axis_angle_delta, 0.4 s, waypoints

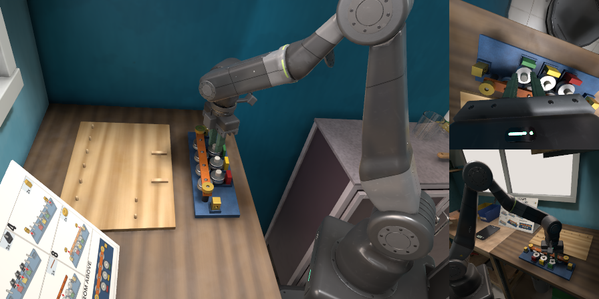R 531 -144 911, 0 0 -100, -82 58 0, 25. Base. Camera 335 555 1509, 18 -75 -64, -92 -36 17

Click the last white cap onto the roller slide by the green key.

position: -0.1 0.1 1.7; rotation: -0.51 -0.86 0.00 0.4; gripper: 6.5
